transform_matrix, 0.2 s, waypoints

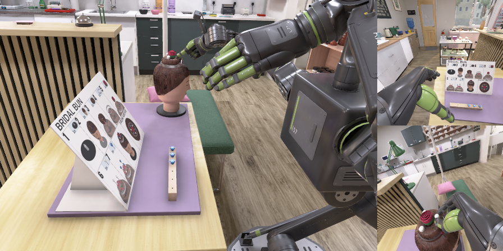R 442 -498 1024, 77 -23 -60, -28 -96 0, 1, tips 15 36 124, 16 59 125, 6 45 65, -10 42 58, -22 41 53. L 357 148 1140, 30 -52 -80, -92 -37 -10, 96, tips 15 12 123, 21 -106 124, 4 -106 125, -13 -107 122, -28 -104 102. Base. Camera 471 631 1285, -6 -88 -47, -100 5 3
right matrix: 0.573 -0.283 0.769 0.442 -0.169 -0.959 -0.227 -0.498 0.802 0.000 -0.598 1.024; gripper: 0.001; thumb: 0.015 0.036 0.124; index: 0.016 0.059 0.125; middle: 0.006 0.045 0.065; ring: -0.010 0.042 0.058; little: -0.022 0.041 0.053
left matrix: 0.242 -0.922 0.303 0.357 -0.765 -0.373 -0.525 0.148 0.597 -0.105 -0.796 1.140; gripper: 0.096; thumb: 0.015 0.012 0.123; index: 0.021 -0.106 0.124; middle: 0.004 -0.106 0.125; ring: -0.013 -0.107 0.122; little: -0.028 -0.104 0.102
base: 0.000 0.000 0.000

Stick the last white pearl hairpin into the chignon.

right matrix: 0.574 -0.283 0.768 0.442 -0.169 -0.959 -0.227 -0.499 0.801 0.001 -0.598 1.024; gripper: 0.002; thumb: 0.015 0.034 0.124; index: 0.016 0.061 0.125; ring: -0.010 0.042 0.059
left matrix: 0.242 -0.922 0.303 0.357 -0.764 -0.373 -0.526 0.148 0.598 -0.104 -0.795 1.140
